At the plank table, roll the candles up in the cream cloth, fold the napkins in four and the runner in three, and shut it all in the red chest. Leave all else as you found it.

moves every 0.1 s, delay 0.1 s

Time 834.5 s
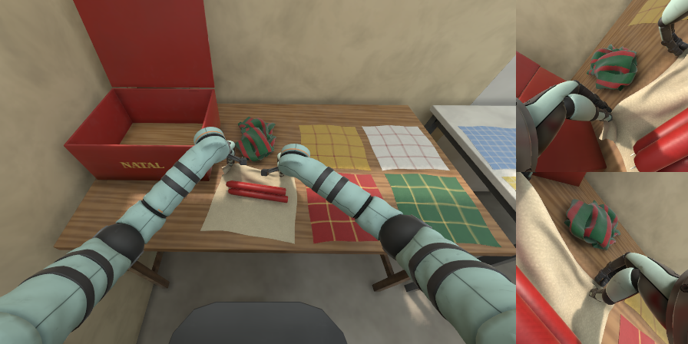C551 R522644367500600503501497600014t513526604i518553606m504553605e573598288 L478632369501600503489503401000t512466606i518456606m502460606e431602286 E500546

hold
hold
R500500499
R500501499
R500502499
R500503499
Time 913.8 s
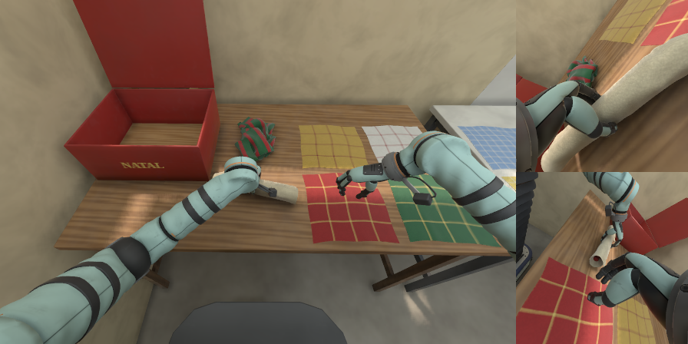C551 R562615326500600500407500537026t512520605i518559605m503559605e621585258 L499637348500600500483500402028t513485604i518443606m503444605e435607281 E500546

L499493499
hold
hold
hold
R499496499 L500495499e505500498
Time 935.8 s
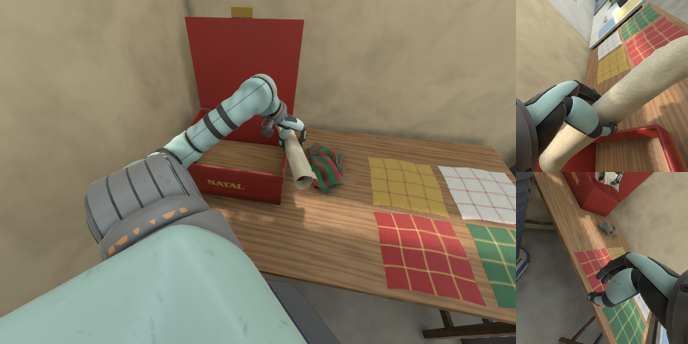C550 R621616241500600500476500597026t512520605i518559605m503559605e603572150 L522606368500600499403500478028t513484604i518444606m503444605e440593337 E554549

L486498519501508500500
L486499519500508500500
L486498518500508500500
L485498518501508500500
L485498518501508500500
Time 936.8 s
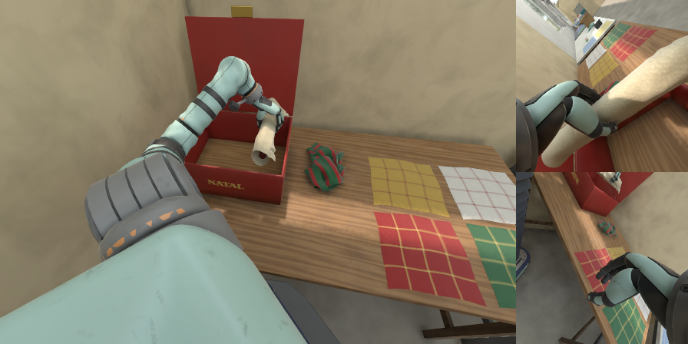C550 R621616241501600500476500597026t512520605i518559605m503559605e603572150 L507608390501600500400501509027t513484604i518445606m503444605e442588341 E554549

L492513510
L494516507501501500500t500491499
L496513504
L498509501
L499503499
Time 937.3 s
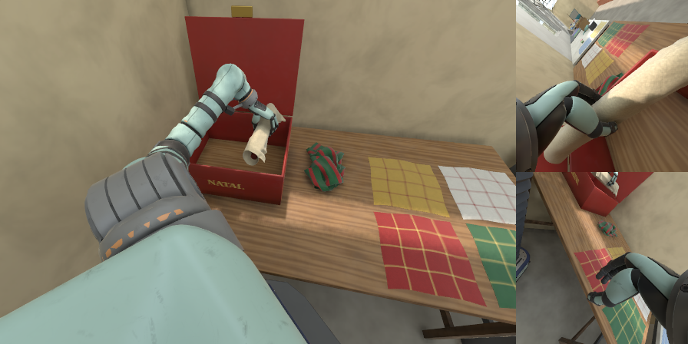C550 R621616240501600500476500597026t512520605i518559605m503559605e603572150 L504616394500600500401500512027t513484604i518445606m503443605e444591341 E554549

hold
hold
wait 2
L500497498
L501497498
hold
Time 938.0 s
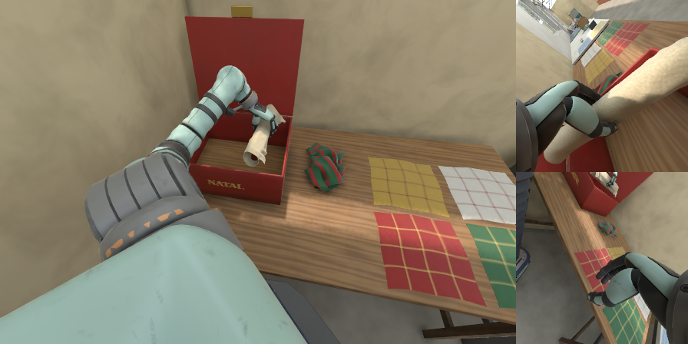C550 R621616241501600500476500597026t512520605i518559605m503559605e603572150 L504616394500600500401500512027t513484604i518445606m503443605e444591340 E554549

hold
hold
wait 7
Le493491503
Le483478506
Le480471508
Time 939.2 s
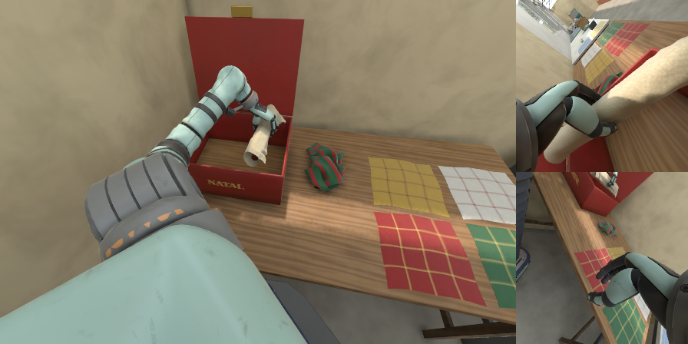C550 R621616241500600500476500597026t512520605i518559605m503559605e603572150 L505616394500600500401500512027t513484604i518445606m503443605e440586342 E554549

Le483469508
Le487471507
hold
hold
hold
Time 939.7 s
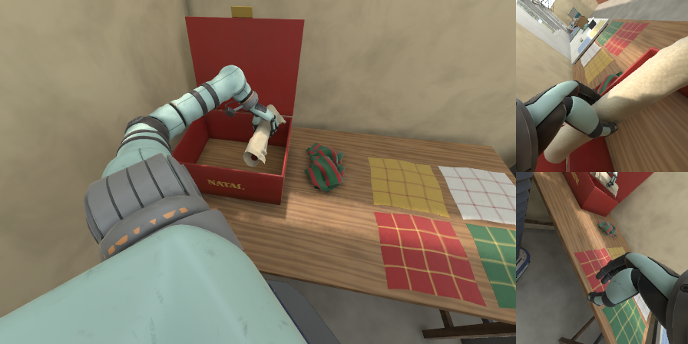C550 R621616241501600500476500597026t512520605i518559605m503559605e603572150 L505616394500600500401500512027t513484604i518445606m503443605e435576344 E554549

hold
hold
L499502500
L500508502
L500512502
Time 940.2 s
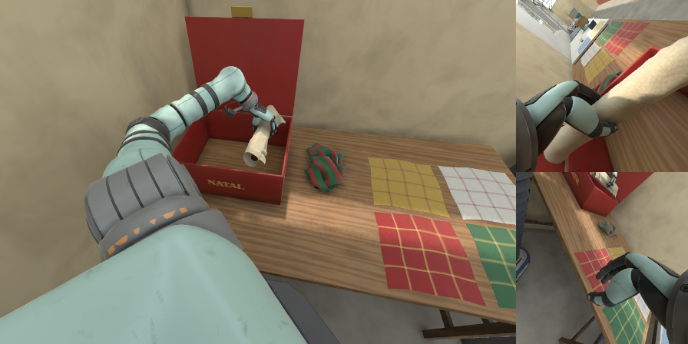C550 R621616241501600500476500597026t512520605i518559605m503559605e603572150 L505619395500600500401500512027t513484604i518445606m503443605e436577344 E554549

L500515502
L500517501
L500516499
L499516499
L499516499
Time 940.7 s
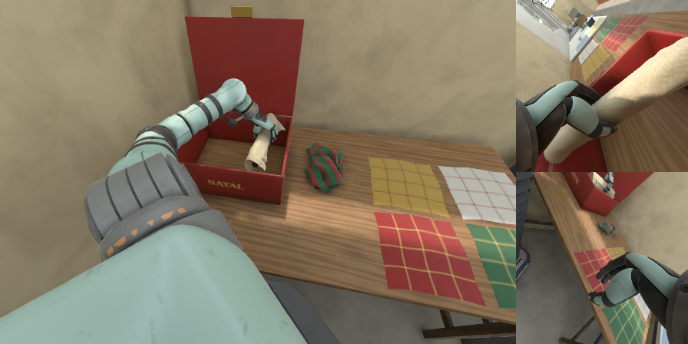C550 R621616241501600500476500597026t512520605i518559605m503559605e603572150 L505629396500600500401500512027t513484604i518445606m503443605e438583343 E554549

L500516499
L500517499
L500516498
L500516498
L500516499
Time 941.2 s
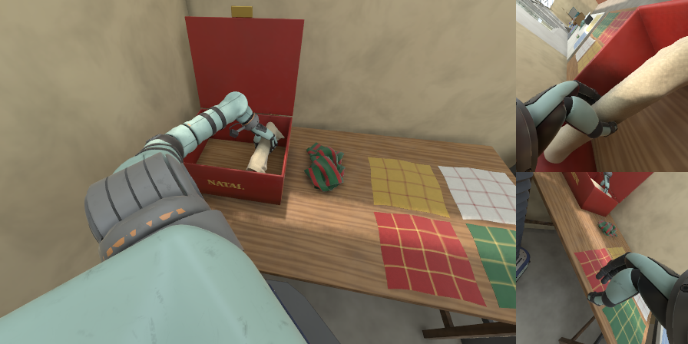C550 R621616241501600500476500597026t512520605i518559605m503559605e603572150 L505640396500600500401500512027t513484604i518445606m503443605e442588341 E554549

L500515499
L500512499
L499507499
L499502499
hold
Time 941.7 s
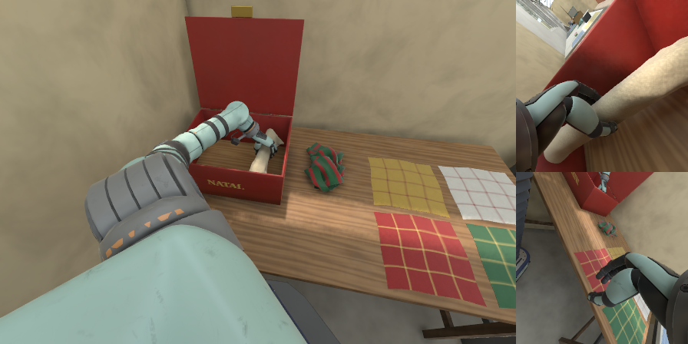C550 R621616241501600500476500597026t512520605i518559605m503559605e603572150 L505646396500600500401500512027t513484604i518445606m503443605e444591340 E554549

hold
L500497498
hold
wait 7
L500502499
L501507499
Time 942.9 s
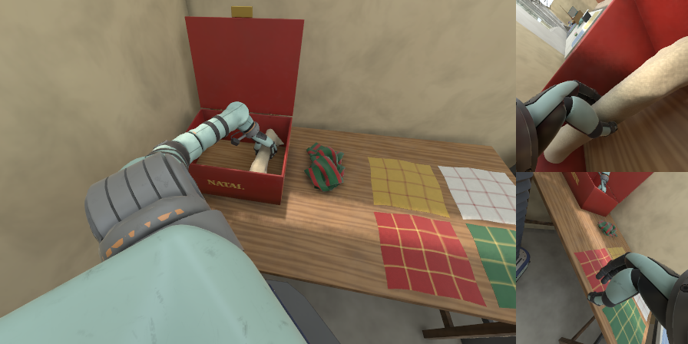C550 R621616241501600500476500597026t512520605i518559605m503559605e603572150 L505647396500600500401500512027t513484604i518445606m503443605e444591340 E554549

L501510499
L501512499
L501513499
L501513499
L501510499
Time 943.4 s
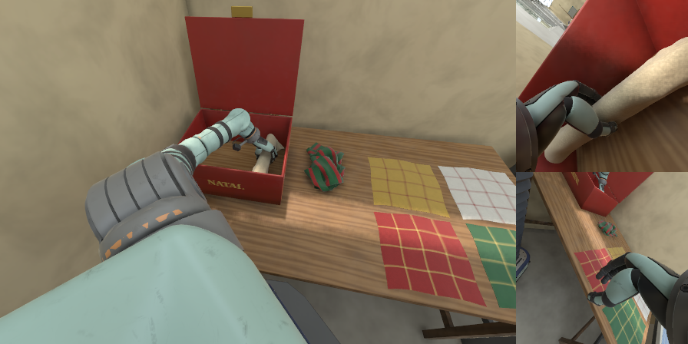C550 R621616241501600500476500597026t512520605i518559605m503559605e603572150 L505655396500600500401500512027t513484604i518445606m503443605e449595340 E554549

L501506499
L500503499
L500501498
L500501498
L500502499
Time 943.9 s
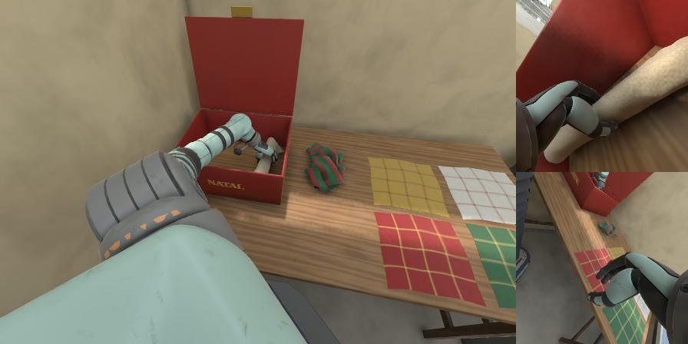C550 R621616241501600500476500597026t512520605i518559605m503559605e603572150 L506659396500600500401500512027t513484604i518445606m503443605e450596339 E554549

L501502499
L501502499
L500503499
L500503499
L500502499
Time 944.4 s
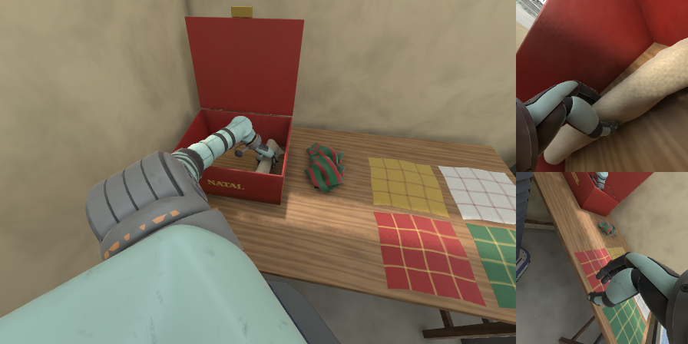C550 R621616241501600500476500597026t512520605i518559605m503559605e603572150 L506661396500600500401500512027t513484604i518445606m503443605e452597339 E554549

L500503499
L501504499i499509498
L501504499
L500502499m500504499
L499502499
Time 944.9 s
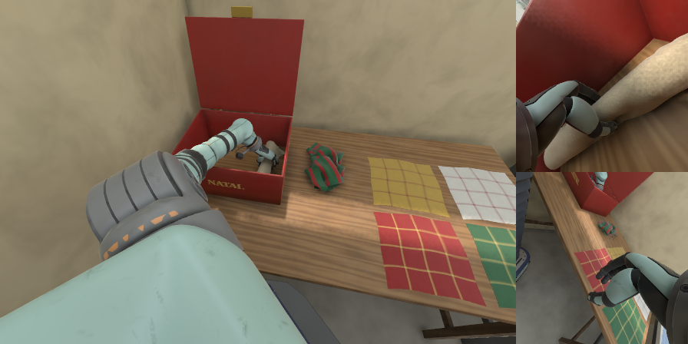C550 R621616241501600500476500597026t512520605i518559605m503559605e603572151 L507663396500600500401500512025t512483604i518446605m503445605e454597340 E554549

L499502499
Lt501491499i500508498m501503500
hold
hold
Li499508498
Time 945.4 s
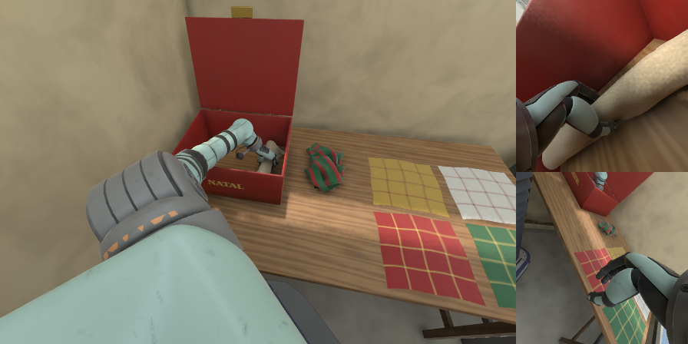C550 R621616241500600500476500597026t512520605i518559605m503559605e603572151 L507663396500600500401500512023t512483604i518448605m504447605e454597340 E554549

Lm500503499
hold
hold
Lt502490499
hold
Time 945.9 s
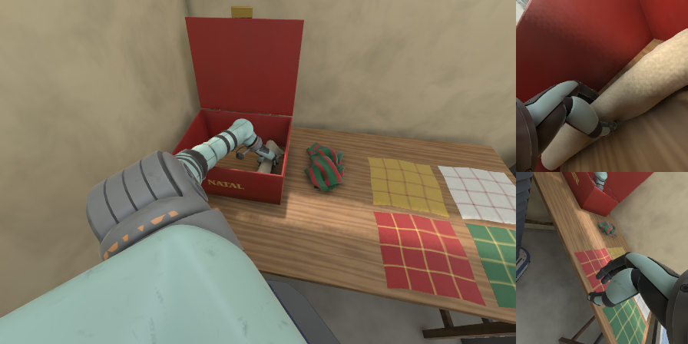C550 R621616241500600500476500597026t512520605i518559605m503559605e603572151 L507663396500600500401500512023t511483604i518448605m504447605e454597340 E554549

hold
Lt502492499i500506498m500501499
L497502500t501500501i500495501m499492501
Lt501511501i500481501m499481501
L497501500t501516500i500476500m500477500
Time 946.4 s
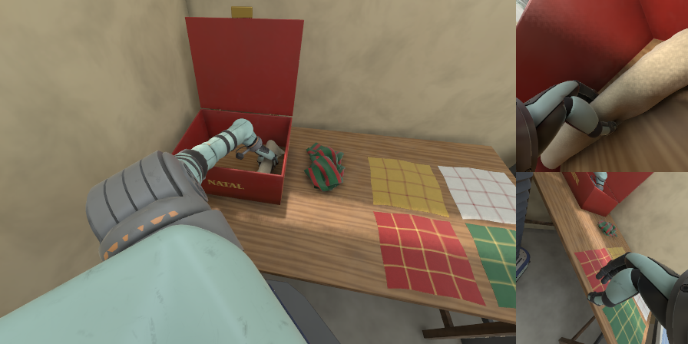C550 R621616241500600500476500597026t512520605i518559605m503559605e603572151 L507663396500600500401500512029t512484605i518445605m503441605e454597340 E554549

Lt501517499i500475499m500480499
Li500479498m500485499
Lt500504500i499485498m500490499
Lt500500501i499494499
Lt500498501i500504501
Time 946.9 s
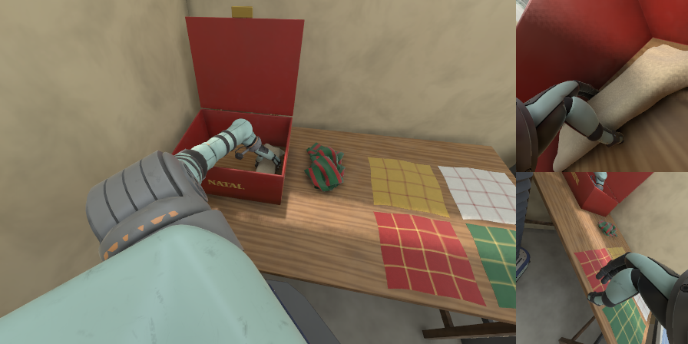C550 R621616241500600500476500597026t512520605i518559605m503559605e603572151 L507664396501600500401501512072t513502604i517415604m503419604e454597339 E554549

Lt500496501m500499501
Lt500490501i500508502m500505501
Lt501483500i500511501m500508501
Lt501475499i500517501m500511501
Lt501473498i500518500m500511500
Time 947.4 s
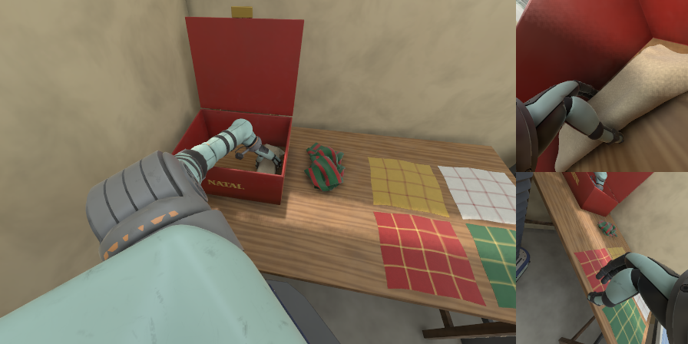C550 R621616241501600500476500597026t512520605i518559605m503559605e603572151 L507664396501600500401500512067t513499605i518420605m503419605e454597340 E554549

Lt501477499i499516501
Lt501480499i499514501m500509500
Lt501485500i499511501m500508500
Lt500489500i500509501m500506500
Lt500492500i500507500
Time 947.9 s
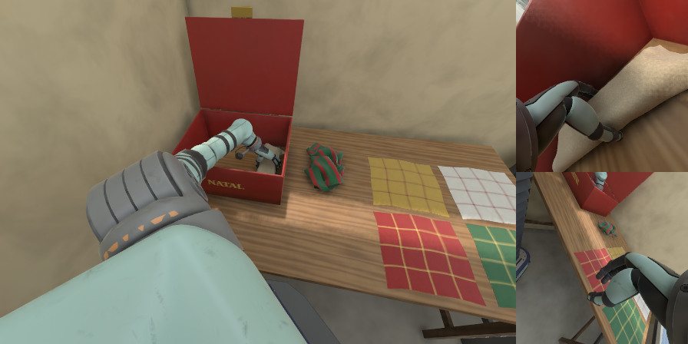C550 R621616241500600500476500597026t512520605i518559605m503559605e603572151 L507663396501600500401501512065t513497604i518420605m503420605e454597340 E554549

Lt500494500i500506500m500505500
Lt500495501i500505501m500504501
Lt500495501
Lt500495501i500504501
L498501499t500495500
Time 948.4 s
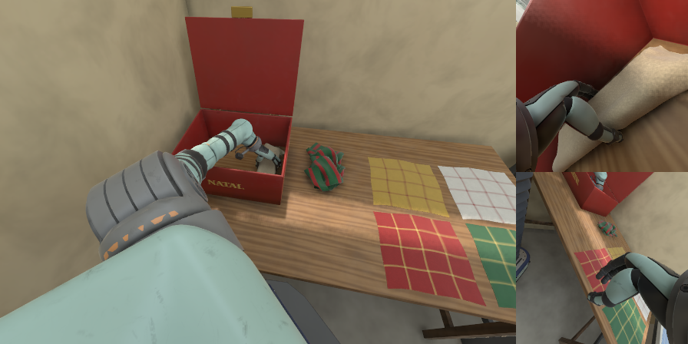C550 R621616241500600500476500597026t512520605i518559605m503559605e603572151 L507663396501600500401501512066t513499604i518420605m503420605e454597340 E554549

Lt500491500i500507500m500505500
Lt500492501i500506501m500504500
L497500499t500500501i500500501m500499500
Lt500506500i500497501m500494500
L497499500t500508500i500495500m500493500
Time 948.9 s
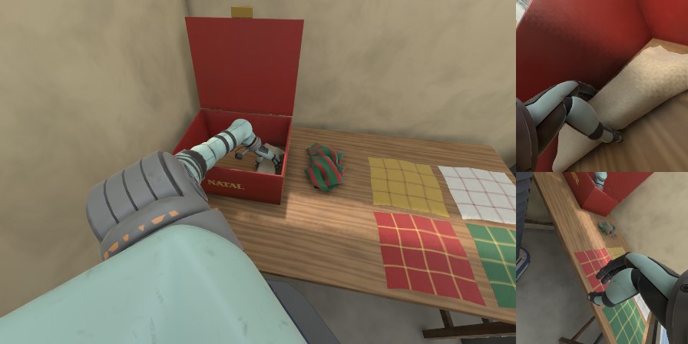C550 R621616241500600500476500597026t512520605i518559605m503559605e603572151 L506663396501600500401501512069t512501605i518419606m503419605e453597339 E554549

L497499500t501509499i500493499m500492500
Lm500494500
Lt500502499m500495500
hold
Li500501500m501498500
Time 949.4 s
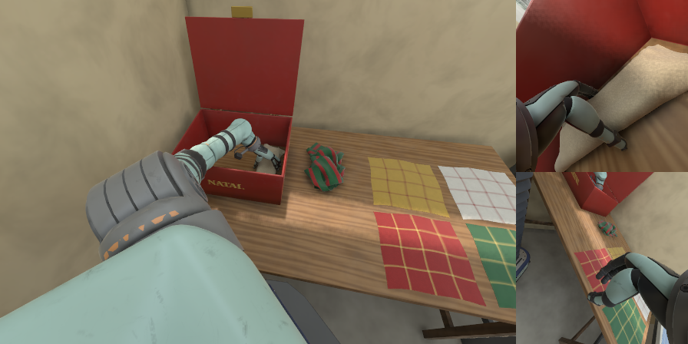C550 R621616241500600500476500597026t512520605i518559605m503559605e603572151 L506663396500600500401500512081t513509604i518412605m503410605e453597339 E554549

hold
Lm501500500
Lm500501500
hold
Lm500502500
Lt500500501m500502501
L499500499m500503501
hold
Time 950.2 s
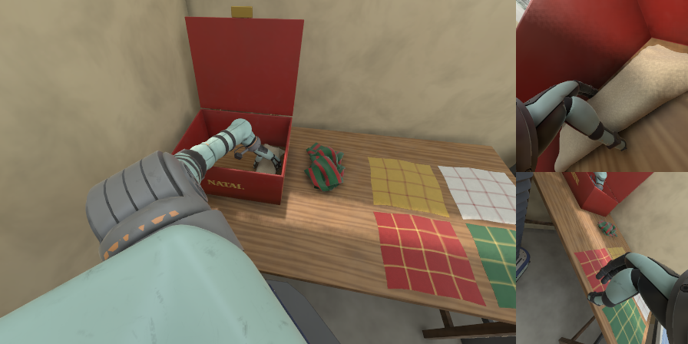C550 R621616241501600500476500597026t512520605i518559605m503559605e603572151 L506664396501600500401501512081t512509604i518413605m503410605e453597339 E554549

hold
Lm500504501
hold
L499499499
L499496499m500505500
L499492500
L499489500m500501500
L499489499m500498500
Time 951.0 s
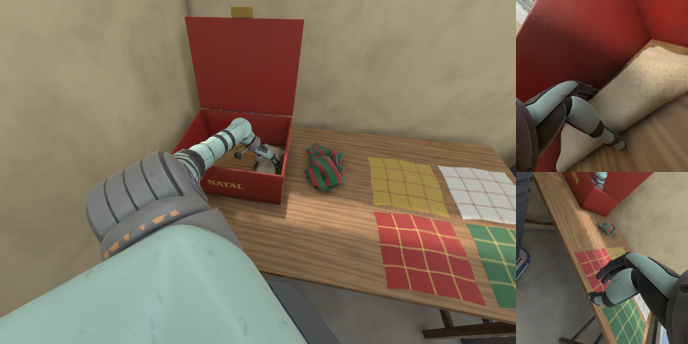C550 R621616241500600500476500597026t512520605i518559605m503559605e603572150 L506662396500600500401500512081t512509604i518413605m503415605e452597339 E554549

L499489499
L499489499m500498500
L499489499
L499488499
L499481499
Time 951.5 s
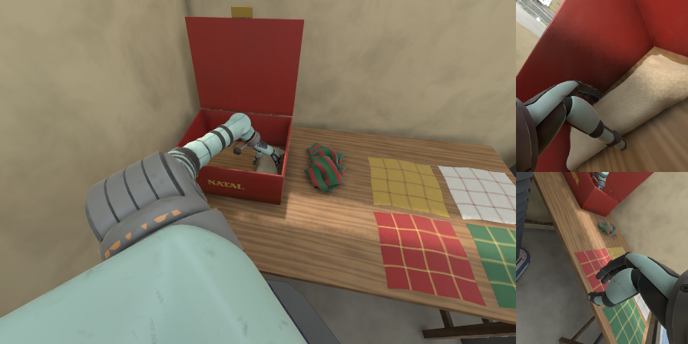C550 R621616241500600500476500597026t512520605i518559605m503559605e603572150 L505656396500600500401500512081t513509604i518413605m503413606e449595340 E554549

L499472499
L498464498
L498458497
L497456497
L498455498
